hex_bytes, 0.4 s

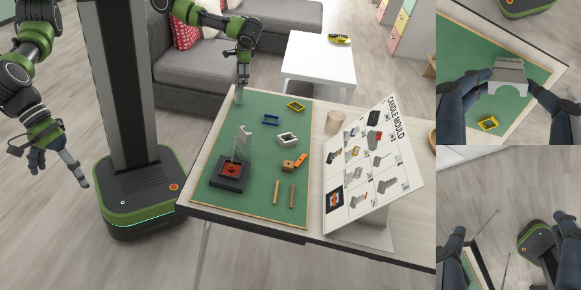R -351 568 529, 5 99 -12, -92 9 39, 126, tips 0 -75 146, 12 74 147, -12 74 147. L 130 634 1170, 0 100 0, -12 0 99, 46, tips 0 31 145, 12 -32 146, -12 -32 146. Base. Camera 1518, 4 65 76, 100 -6 0

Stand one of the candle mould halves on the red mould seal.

800800800800800800000800800800800800800800800800802807786800800800C06800800800800800800800800800800800800
